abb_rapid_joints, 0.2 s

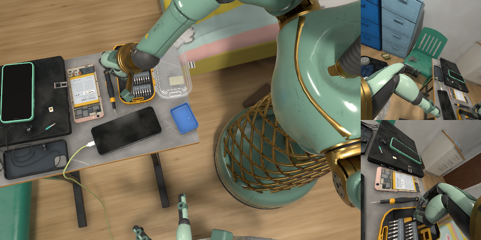R joints 137 -7 6 100 -65 -30 112, 464 -191 51, -1 2 -100, 70 -71 -2, 0, tips 14 33 91, 16 43 92, 5 37 57. L joints 170 22 -14 120 -109 30 150, 425 167 212, 19 -87 -45, -88 -35 32, 81, tips 13 10 103, 18 -89 104, 3 -89 105. Torso joints 419. Camera 398 200 853, -7 -29 -95, -97 22 0
T_ROB_R: MoveAbsJ [136.7,-7.3,5.8,99.6,-65.2,-30.3,111.6], vmax, fine, tool0;
T_ROB_R: g_MoveTo 0.0;
T_ROB_R: Set_thumb [14.4,33.1,90.6];
T_ROB_R: Set_index [16.0,43.3,91.9];
T_ROB_R: Set_middle [5.4,36.8,56.9];
T_ROB_L: MoveAbsJ [170.1,21.7,-14.3,119.7,-109.2,30.3,149.8], vmax, fine, tool0;
T_ROB_L: g_MoveTo 80.6;
T_ROB_L: Set_thumb [12.7,10.3,103.3];
T_ROB_L: Set_index [17.8,-89.0,104.3];
T_ROB_L: Set_middle [3.4,-89.5,105.3];
Set_torso [419.2];

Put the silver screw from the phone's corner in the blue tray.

T_ROB_R: MoveAbsJ [140.7,-12.3,12.3,106.2,-61.2,-35.3,122.0], vmax, fine, tool0;
T_ROB_R: Set_thumb [15.4,37.1,88.6];
T_ROB_R: Set_index [17.0,39.3,89.9];
T_ROB_R: Set_middle [5.4,36.9,55.9];
T_ROB_L: MoveAbsJ [170.0,21.7,-14.2,119.7,-109.1,30.2,149.7], vmax, fine, tool0;
